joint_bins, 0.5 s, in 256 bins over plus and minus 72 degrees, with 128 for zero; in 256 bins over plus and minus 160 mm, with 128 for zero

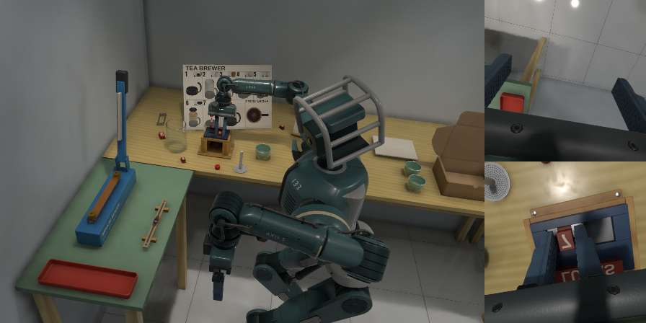R joints 121 74 -121 83 -64 89 -84, 441 -448 869, 0 31 -95, 100 0 0, 21. L joints 22 134 -5 103 135 -99 6, 284 435 1075, 0 0 -100, 0 100 0, 110. Torso joints 242. Base. Camera 210 1054 1897, 7 -79 -61, -99 -13 7

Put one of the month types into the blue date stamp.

137 124 134 131 131 142 128 76 128 128 128 128 128 128 128 255 128 128 128 128
